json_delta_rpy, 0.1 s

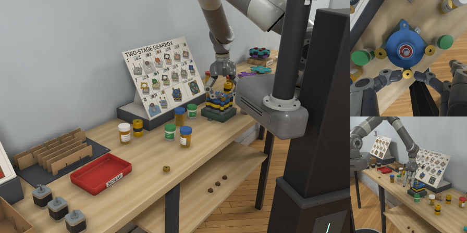R 499 19 110, -3 -10 -99, -32 -94 11, 25, tips 0 -26 158, 30 106 170, 0 22 160, -30 106 171. Base. Camera -662 644 647, 85 -29 -44, -32 -95 1

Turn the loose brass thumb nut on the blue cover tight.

{"arm": {"position": {"x": 0.9, "y": -0.2, "z": 0.2}, "rotation": {"roll": -0.2, "pitch": 0.2, "yaw": 10.4}, "index": {"index_x": 0.0, "index_y": 4.6, "index_z": -3.3}, "ring": {"ring_x": 0.0, "ring_y": 6.8, "ring_z": -4.9}}}
